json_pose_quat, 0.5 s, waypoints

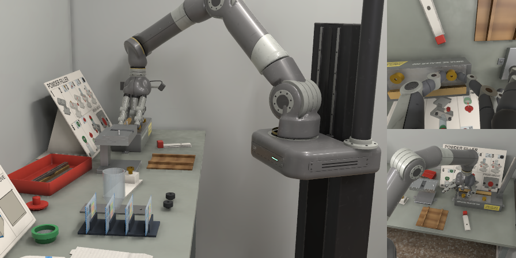R 410 -524 98, 2 5 -100, 46 88 5, 24, tips 0 -25 176, 30 124 157, 0 23 177, -30 120 161. Base. Camera 819 1273 493, -32 -92 -22, -94 33 2
{"arm": {"position": [0.410, -0.524, 0.098], "rotation": [0.007, 0.239, 0.971, 0.025], "gripper": 0.024, "thumb": [0.000, -0.025, 0.176], "index": [0.030, 0.124, 0.157], "middle": [0.000, 0.023, 0.177], "ring": [-0.030, 0.120, 0.161]}, "base": [0.000, 0.000, 0.000]}

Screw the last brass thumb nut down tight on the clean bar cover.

{"arm": {"position": [0.410, -0.523, 0.097], "rotation": [0.015, 0.563, 0.826, 0.021], "gripper": 0.003, "thumb": [0.000, -0.004, 0.167], "index": [0.030, 0.114, 0.165], "middle": [0.000, -0.007, 0.165], "ring": [-0.030, 0.113, 0.167]}}
